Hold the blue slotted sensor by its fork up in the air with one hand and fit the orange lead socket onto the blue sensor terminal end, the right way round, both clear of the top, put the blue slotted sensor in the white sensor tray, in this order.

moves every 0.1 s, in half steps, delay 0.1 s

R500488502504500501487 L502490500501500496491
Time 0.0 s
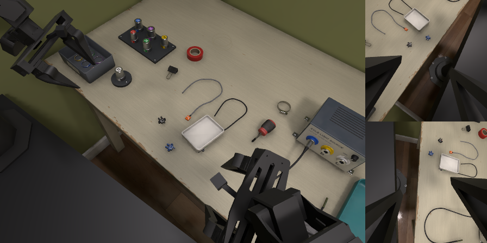C559 R515601281475584549541463584066 L448600342557580484467504406066

R499494504506488491500 L510492500509512497500
R499506506508470475485 L520494499519528497488
R497518508511450459500 L535496498531548497500
R496528510511438449486 L543498497537562496491
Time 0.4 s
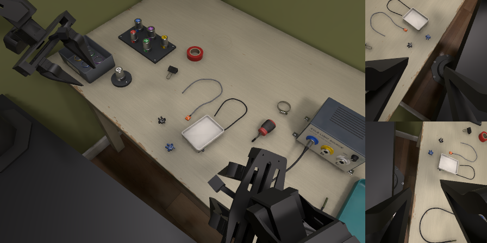C559 R515602281477584548530459586040 L449601342556581483460509409049

R496530510510432445500 L549500498541570497500
R500528510510432445500 L551502499541574497500
R500524512510430445500 L553504497541574497500
R500518512509430447500 L554508493541576497500
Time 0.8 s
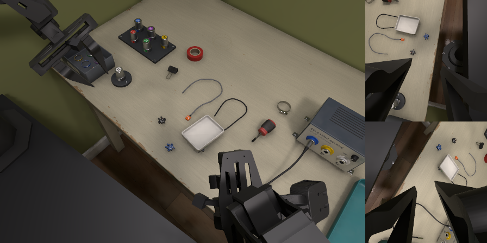C559 R516610282487589544476454585026 L456604342548586481425529441040

R498518512507430446500 L556512494539576497500
R498518512505430446500 L556514494537576496500
R496518513503430446500 L556516495535576496500
R498516514503428446500 L554518495535576496500
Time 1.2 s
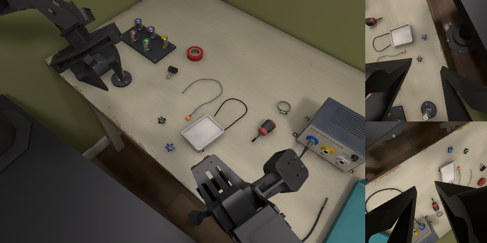C559 R516614283496590543437465569026 L463607341541589481409537479040

R498514514501428445500 L552520495535578496500
R498512514501428445500 L550520492533580498500
R496510513499430447500 L551522489531580497500
R493510515499430447500 L553522487531580497500
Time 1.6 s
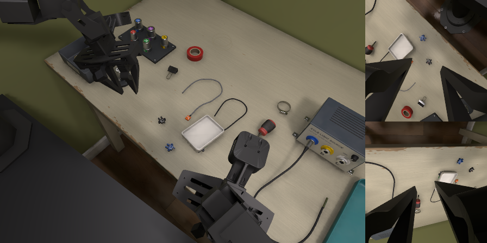C559 R516619284507590542407490536026 L471613340532593481411536528040

R491508517497430447500 L553524485529580497500
R489508518495430446500 L552528481529580497500
R489506516495430446500 L550530478527580499500
R489506516493430446500 L548530478525580498500
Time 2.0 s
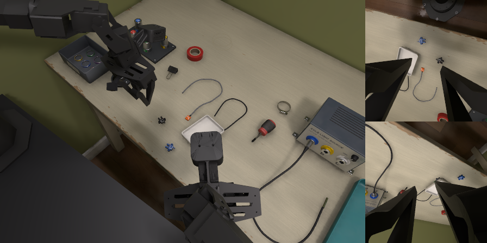C559 R516623285517588543402521496026 L478619338524596484434528570040

R489506516493430446500 L548532478525582498500
R489506518491430446500 L547534478523582498500
R489506518492432444500 L546538480522582500500
R489504518492432444500 L545544477520582499500
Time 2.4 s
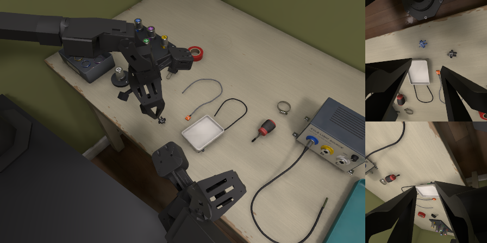C559 R515626287527584547427550453026 L485628334515598487479516597040

R485504518490434443500 L545550477520582501500
R483502517490432443500 L545558477520582501500
R481502517488434443500 L541568475518576501500
R479498517488434443500 L535578474514568500500
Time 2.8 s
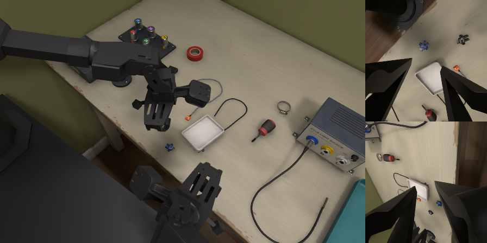C559 R513629288534579552464561430026 L490637331508599492520506598040

R479498517488438441500 L528574479510550500500
R479496517488440443500 L522560488507530497500
R479494517489444447500 L517538495
R479494517490452454500 L514522500
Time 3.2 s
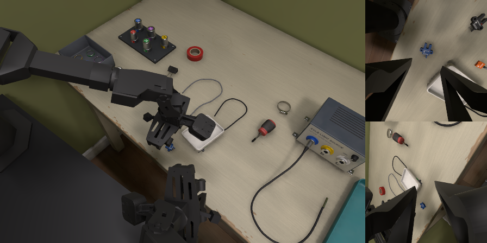C559 R511631290540571558517556419026 L493651328504600496546502589040

R481492515496464467500 L508510499
R486490512499480482500 L504504499
hold
hold
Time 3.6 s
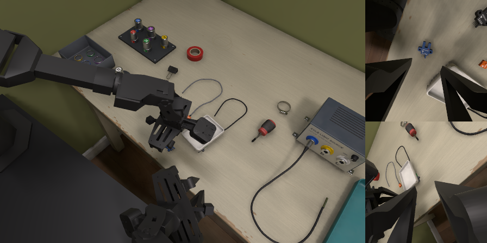C559 R509632291541567562537549421026 L494653328505600496546501589040

L502496498
L500502500498500498500
L498510500
L496520499497498495500
L496526501
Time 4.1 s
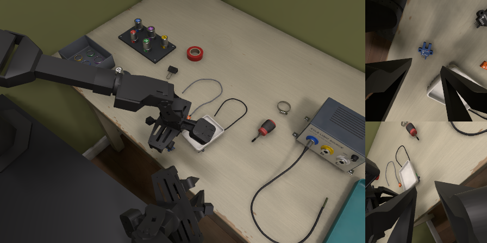C559 R509632291541567562538549421026 L494655328505600496546502589040

L498528502
L498526502499498496500
L500520502
L500516500
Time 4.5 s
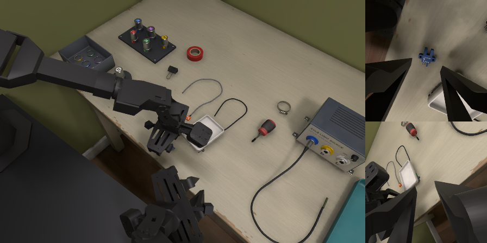C559 R509632291541567562538549421026 L493660328506600495545502589040

hold
hold
hold
hold
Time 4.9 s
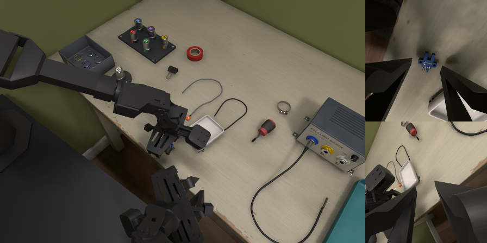C559 R509632291541567562538549421026 L492662328507600495545502589040

L508496501498500498500
L512498502497500495500
L516500503
L518496503495500493500
L518494503
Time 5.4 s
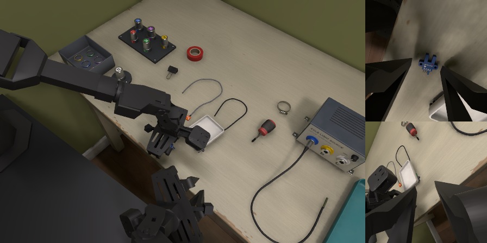C559 R509632291541567562538549421026 L492664328506600494545503589040

L518488503497498493460
hold
hold
hold
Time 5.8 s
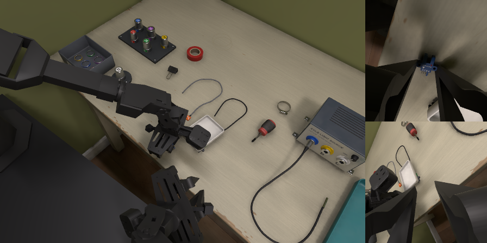C559 R509632291541567562538549421026 L493665328507599492545504589025

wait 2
L514472500
R493486507504498499500 L514456498499498496500
R489486516501490492500 L513430498496486497500
R483486527497478481500 L512406500490470498500
R474486542495466469500 L516398499484450499500
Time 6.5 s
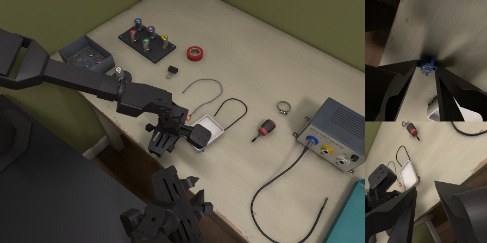C559 R509632291541567562539548422026 L492663328505600492543505590025

R468486555493460460500 L522398500480436501500
R461488562491456456500 L524412500477428502500
R458488566492456454500 L523424498477428504500
R460488566492456452500 L523432496477428506500
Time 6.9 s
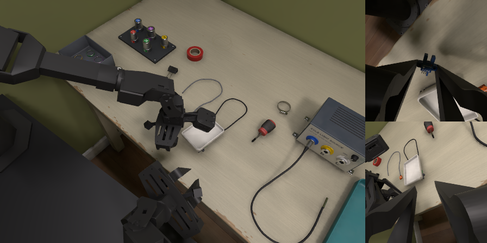C559 R505632298541562567564532430026 L493655327503599484512515598025

R464488567492456450500 L523436494476428508500
R468488567492458450500 L521440494476428510500
R472490566492460452500 L519448493475428514500
R473490560493464456500 L519452493475430516500
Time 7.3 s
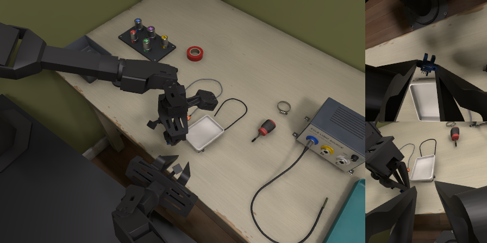C559 R500632306541555573585505448026 L495649326504596474469526592025

R477488553497470461500 L519454495473430518500
R478486543497476469500 L517458497472432520500
R480486535500480476500 L517460497474434522500
R485484526500488486500 L516462499476440520500
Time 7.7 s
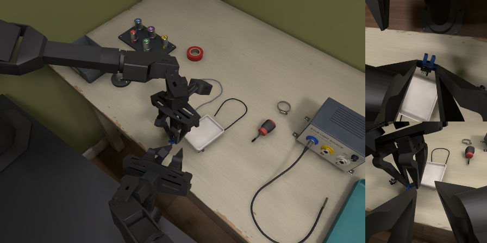C559 R496634314540549577591480465026 L496644325505592462433531567025

L517464497478448519500
L517466497481458515500
L514470498486468512500
L512474500491480507500
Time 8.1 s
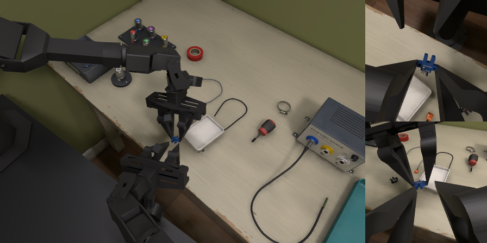C559 R495634316540548578592473470026 L498641324506588452410526536025

hold
hold
hold
R498490514506498503500
R499496518507500505500
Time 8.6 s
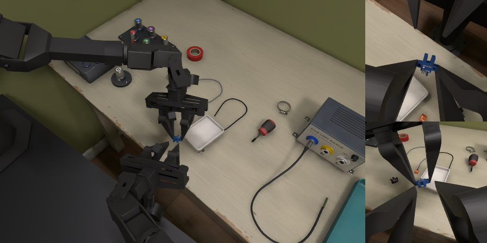C559 R495634316540548578592474470026 L498640324506587451408524530025

R502504525511500506500
R505510529511500506500
R503510529511500506500
R503510529509500506500
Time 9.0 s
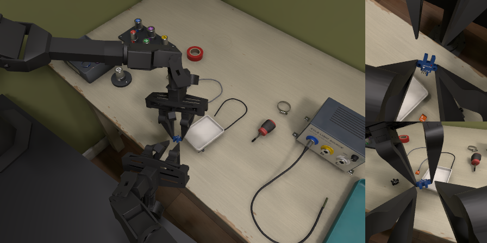C559 R495636318539546580592477469026 L498640324506587451408524530025

R500506524509500506500
R498500522
R497492518508498503500
hold
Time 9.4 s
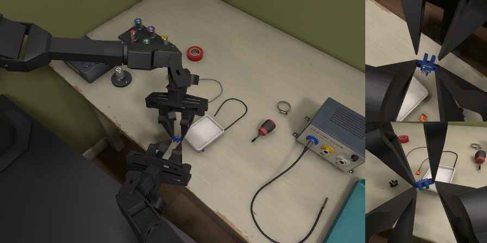C559 R496640321539544581592479467026 L498640324506587451408524530025

hold
R496484510
R496484510504500503474 L508484501499498496500
hold
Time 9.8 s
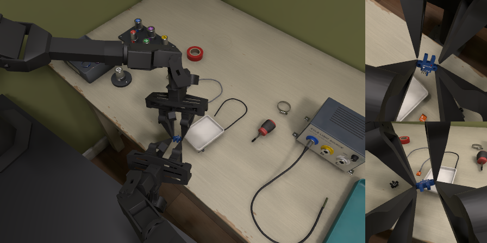C559 R496640322538544581592479468017 L498640324506587451408524530025

hold
hold
R497484508
hold
hold
L506484499499498496515
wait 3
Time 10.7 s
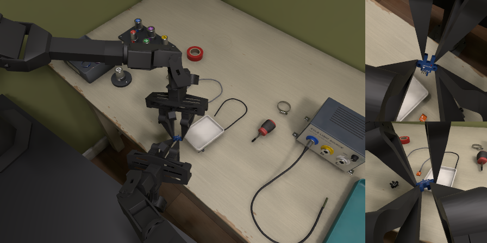C559 R496640322538544581592479468012 L498640325507587450408524530026

hold
L506484501
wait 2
L509482508
L511478516
L516474535501500496500
L521472556505502495500
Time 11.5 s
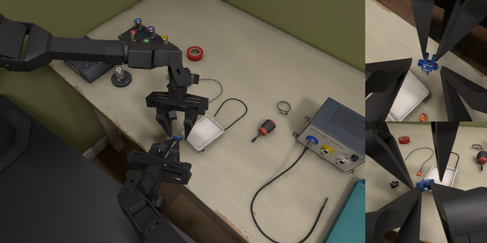C559 R496640322538544581592479468012 L499640325507586450408524529040

R495478505506500501500 L523480579519506493500
R495472503507500497500 L522490595536512490500
R494460499509500493500 L520498595553520489500
R491450494512498490500 L518500584563526489485
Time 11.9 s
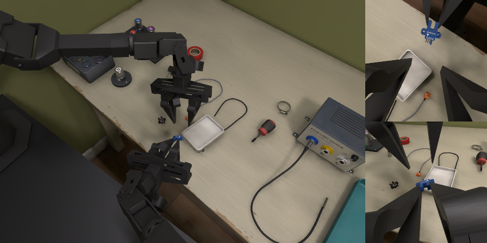C559 R497640322539543582592479467012 L501639337506591460409522536040

R488438490514498488500 L520502574569528488500
R486432487517498487500 L523504565569530488500
R489430484516498489500 L527516555563530487500
R491430484514498490500 L524530549553526489500
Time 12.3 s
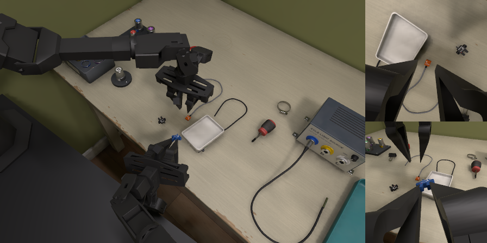C559 R495636320542536583590473467012 L503642349507600493417509555025

R494434487513498494500 L516542535534518494500
R495440491511498496500 L508544522
R497446493511500498500 L504534511509504497500
R497448495510500500500 L503524505
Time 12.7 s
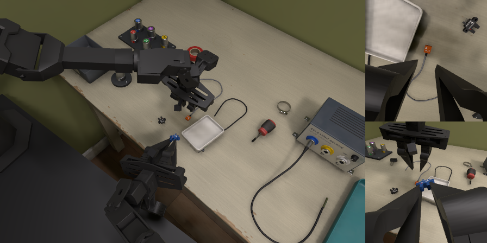C559 R495632318543531585589469467012 L505650354509599511423501563025

hold
R496454499
hold
hold
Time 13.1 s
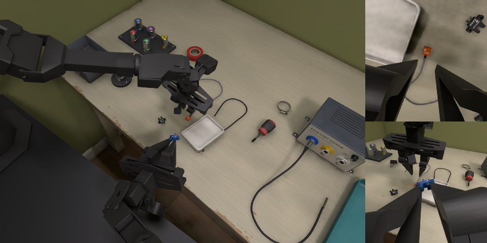C559 R494631317543529585588468466012 L505653355510599512423500564025

L504502501
L506514503499498496500
L505526505
L507532505497498495500
L507532507
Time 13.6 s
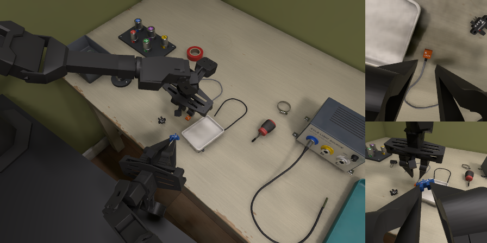C559 R494631317543529585588468466012 L505656355510599511423501564025

L505528505
L505522505498498498500
L504514503
L504506503
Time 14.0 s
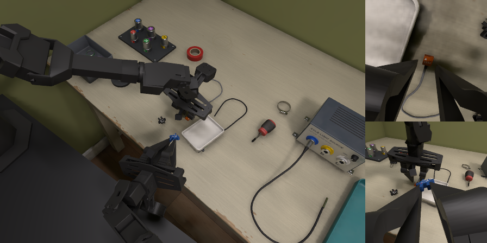C559 R494631317543529585588468466012 L506662355510599510422502563025

L503498505501498496500
hold
hold
L505496509
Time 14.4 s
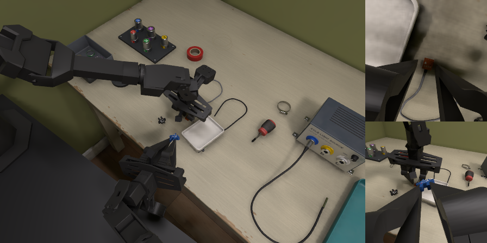C559 R494631317543529585588468466012 L506663355511599510422502563025

L504498511503500494500
L504500513
L502498511
hold
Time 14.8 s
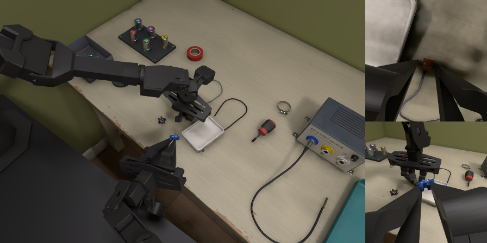C559 R494631317543529585588468466012 L506665356512599511422502563025

hold
L503490507501500496475
hold
hold
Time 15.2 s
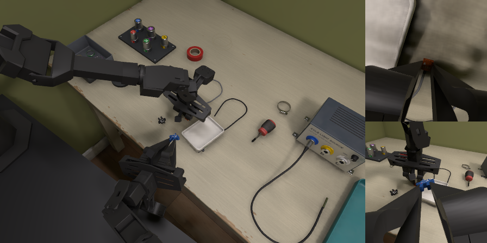C559 R494631317543529585588468466012 L506665356512599511422502563012

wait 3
L503480505
L504468503
R498458514508500501500 L501442504498498498500
R499456528510500500500 L501410504497496495500
R502452549513500498500 L511376508490492488500
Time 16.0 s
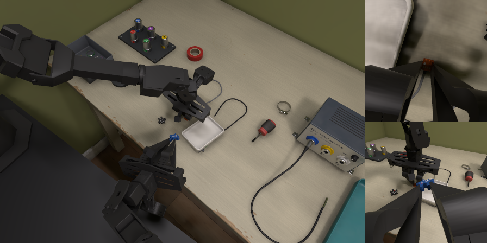C559 R494630318543529585588467466012 L504665355509599510422501563012

R506456568513500494500 L527346511484488477500
R513466579512502492500 L532334514475482469500
R516472584512502490500 L532336514469480466500
R518474584512502490500 L528340513466478464500
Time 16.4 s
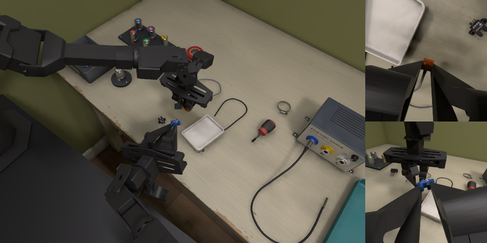C559 R496626328545522586586465464012 L506648356516599499418514555012

R518476580512500490500 L524344512468480462500
R521476577512500490500 L519358509472484465500
R520474571512500490500 L513374506479488470500
R518474560512502492500 L508396501486492475500
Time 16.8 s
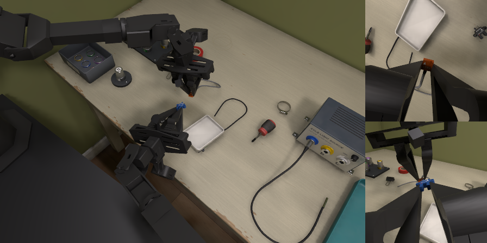C559 R499626339547517587584461462012 L508635358528595486416532543012

R516476547511502494500 L503414494
R510476534 L500430490
R508476524507500497500 L498444487500498488500
R503476517 L500450490
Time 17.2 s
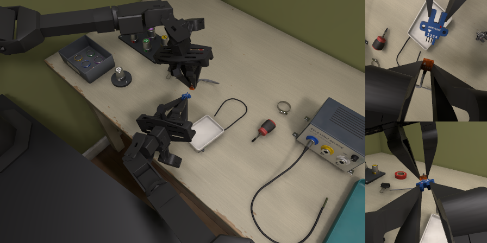C559 R502626345549512587582459460012 L508628358534592482416538539012

hold
hold
hold
R499480506505500505500 L504454490500502490500
R499484506507500509500 L505452485496502489500
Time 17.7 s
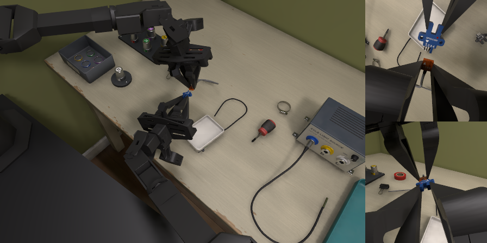C559 R502626346549512587581458460012 L508628357534592482416539539012

R499484506506500511500 L503452482
R499484504 L503452482498502489500
R501484504505500507500
R501482504
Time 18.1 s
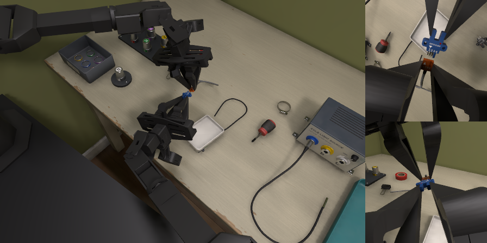C559 R502626346548513587583462459012 L508627355535591479417540538012

hold
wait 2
R501484504503502505500 L501456494502504490500
R502486502503502507500 L499456494502506490500
R500486502503502507500 L499456494
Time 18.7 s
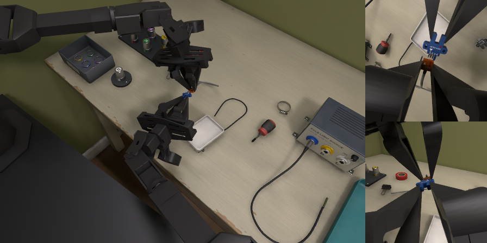C559 R502627346549514586583463459012 L508627354535591478418541539012

R500484502 L499456496501502492500
hold
R499482504504500503500
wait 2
L501454496
R499484504503502505500 L499456494499502492500
R499482504504502503500 L497456491
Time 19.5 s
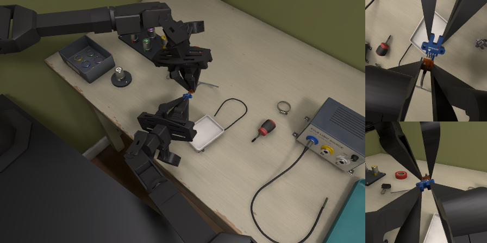C559 R502627346549514586584464459012 L508627354534591478418541540012

L497456491497500493500
R499478504504500501500
hold
hold
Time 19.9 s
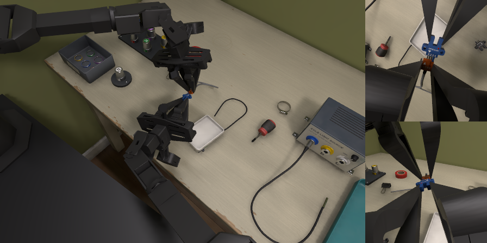C559 R502627346549515586584464459012 L507628354534591476417541539012

hold
R503478505
R505478505504502503500
R506478503
R506478503504502501500
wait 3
R508478503
R508478503506502503500
hold
R509478506504502501500
hold
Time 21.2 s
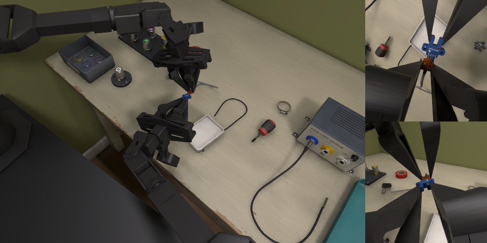C559 R502627346549515586584465458012 L507628354534591476417541539012

hold
hold
R511476504
R511476504506504503500
hold
R511476504504504501500
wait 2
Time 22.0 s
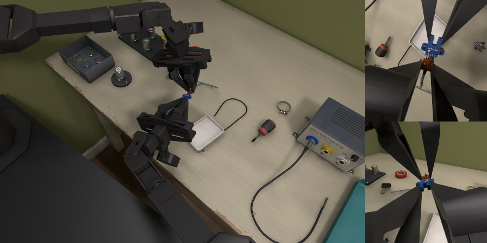C559 R502627346549515586583464458012 L507627354534591476417541539012

hold
L501454494501502492500
R511478504506504503500 L499454492501504492500
L499454492499502492500
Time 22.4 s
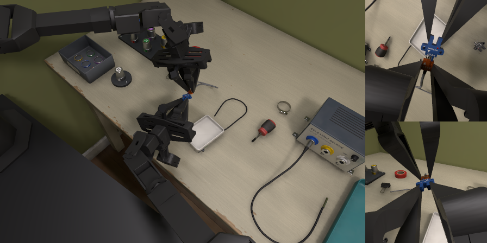C559 R502627345549515586583463458012 L507627353533591476417540539012

R511478506504502501500 L502454490
R511478506504502501500 L502454490499500492500
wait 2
R509478508
R505476509506500501500
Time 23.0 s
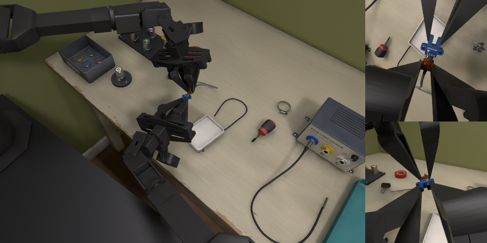C559 R502627345549515586583463458012 L507627353533591476417540538012

R504474511
R504474511506498499500
hold
R504474511
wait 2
R510476510504502501500 L502456478499504492500
R518476511 L503454470497504491500
R524478514504504501500 L503452462495506491500
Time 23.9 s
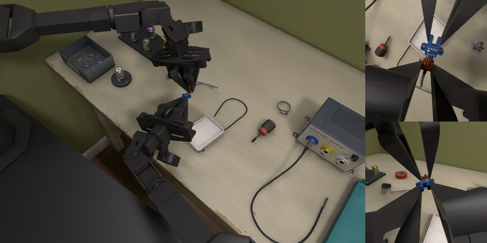C559 R502627346549514586583463459012 L507627354533591476417540538012

R530480515 L502452454
R532480516 L502454454495508493500
R532480516504506503500
R534480516
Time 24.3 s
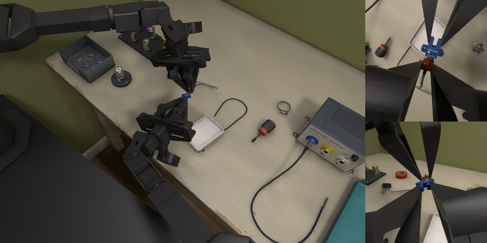C559 R502627346549514586583463459012 L506627353533591475417541537012

L506454454497508491500
R536480516504506503500
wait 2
R545480520504508503500 L508452443495510491500
R553482521504510503500 L508450430493510491500
R565482525504512503500 L508448418492512490500
R574482529504514503500 L509448404492514490500
R584482533504516503500 L507448390489516492500
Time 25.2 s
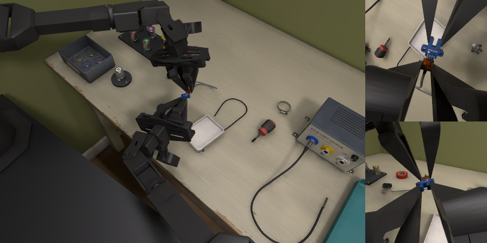C559 R501627346548514586583463459012 L506627353533591474417541537012

R593482535 L507446375489518492500
R605480539504520503500 L508444363487520492500
R614480542 L507442353487524492500
R616480543 L507442353
